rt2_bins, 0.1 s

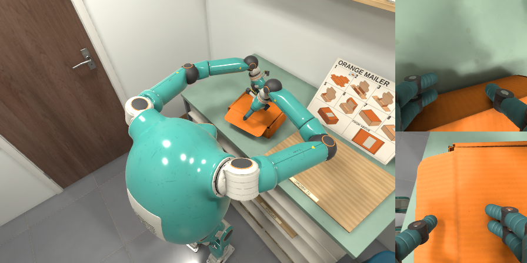R 454 3 105, 3 44 -90, 100 -1 3, 61, tips 0 -39 145, 12 38 146, -12 41 147. L 624 19 61, 16 -31 -94, -22 -94 27, 59, tips 0 39 146, 12 -37 147, -12 -38 146. Base. Camera -281 -439 979, 43 50 -75, 65 -75 -12

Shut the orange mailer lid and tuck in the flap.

0 128 128 128 128 128 128 161 128 128 128 128 128 128 128 127 128 128 128 128 128 128 128 135 128 128 128 128 128 128 128 128 128 128 128 128
